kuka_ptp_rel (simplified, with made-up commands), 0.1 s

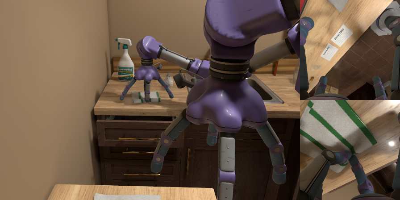R joints 47 18 62 67 -140 -59, 701 -445 931, 0 0 -100, -25 97 0, 0, tips 0 -10 179, 129 0 170, 1 8 182, -129 0 170. L joints -5 133 120 -75 77 -88, 444 406 1149, 0 0 -100, 0 -100 0, 195, tips 0 110 179, 110 0 179, 0 -110 179, -110 0 179. Camera 510 821 1456, 13 -91 -39, -99 -14 0

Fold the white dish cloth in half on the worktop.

R: PTP_REL {A1 -0.14, A2 -0.58, A3 0.57, A4 0.11, A5 -0.57, A6 2.11}
R: SET_index({index_x -2.9, index_y 0.0, index_z 1.4})
R: SET_ring({ring_x 2.9, ring_y 0.0, ring_z 1.4})
L: PTP_REL {A1 -0.01, A2 -0.06, A3 -0.03, A4 -0.05, A5 0.03, A6 -0.02}
